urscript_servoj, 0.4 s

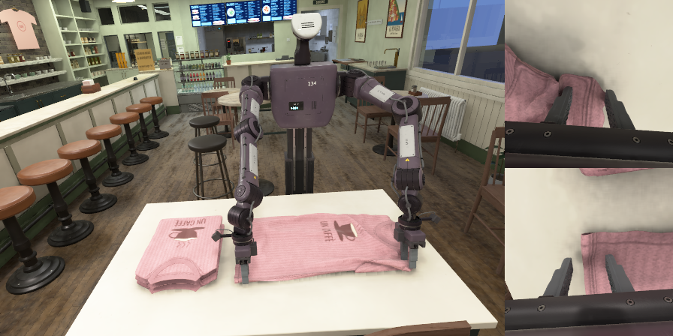R joints 70 4 -145 14 -31 34 44, 701 -246 25, 24 2 -97, -97 -7 -24, 44. L joints 78 29 -122 51 -41 5 35, 636 305 23, 24 2 -97, 97 6 24, 44. Torso joints 832. Base. Camera 1416 -132 752, -90 -8 -42, -6 100 -7
servoj([1.2298, 0.0657, -2.5343, 0.2410, -0.5436, 0.5997, 0.7646]) # right
rq_move(153) # right
servoj([1.3556, 0.5062, -2.1311, 0.8937, -0.7108, 0.0944, 0.6186]) # left
rq_move(154) # left
set_torso([0.832])
set_base([0.000, 0.000, 0.0000])

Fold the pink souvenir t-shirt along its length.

servoj([1.2502, 0.0886, -2.4882, 0.2904, -0.5690, 0.5577, 0.7293]) # right
servoj([1.3551, 0.5059, -2.1308, 0.8945, -0.7105, 0.0934, 0.6193]) # left
set_base([0.000, 0.000, 0.0004])
